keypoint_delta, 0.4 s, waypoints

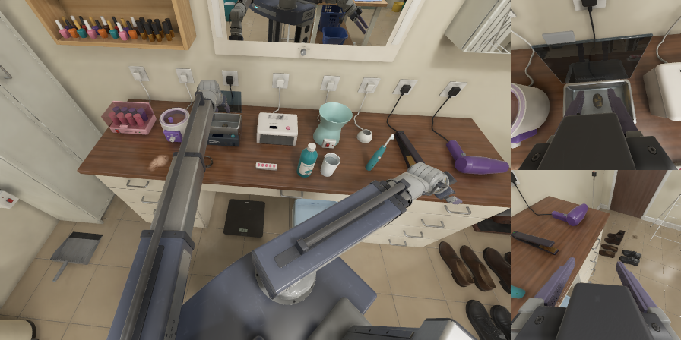R 622 592 348, 79 59 19, 24 0 -97, 80. L -159 651 824, 5 84 55, 100 0 -9, 45. Camera 802, 0 81 58, 100 0 0

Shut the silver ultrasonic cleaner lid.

R500500500 L505476483462452558551452550
